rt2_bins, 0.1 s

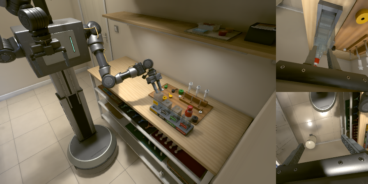R 374 -103 510, 0 0 -100, 0 100 0, 110. L 564 449 191, 60 -6 -80, 4 100 -5, 31. Base. Camera 1085 -205 819, -60 52 -61, 67 74 -2

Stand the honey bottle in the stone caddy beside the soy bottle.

0 128 128 128 128 128 128 0 128 127 128 131 128 129 200 128 128 128
